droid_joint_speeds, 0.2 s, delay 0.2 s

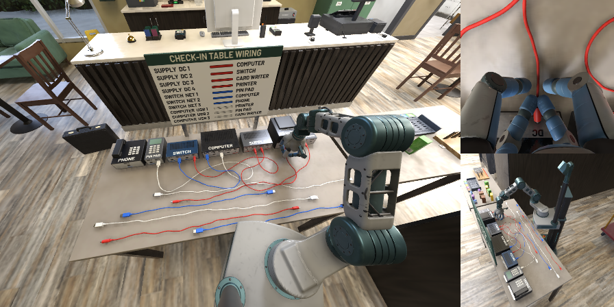R joints 53 -72 38 95 -1 40 -50, 589 21 29, 11 6 -99, 33 94 9, 18, tips 0 -25 157, 25 0 157, 0 12 158, -11 0 158. Torso joints 578. Base. Head 16 54. Camera 10 183 721, 57 16 -81, 28 -96 0

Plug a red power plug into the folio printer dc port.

[0.02, -0.02, -0.01, 0.04, 0.00, -0.03, 0.00, 0.81, 0.000, -0.009, 0.000, 0.008, 0.000, 0.000, 0.000, 0.123, 0.015, -0.136, 0.000, 0.021, 0.000, 0.000, 0.000, 0.00, 0.00, 0.00]
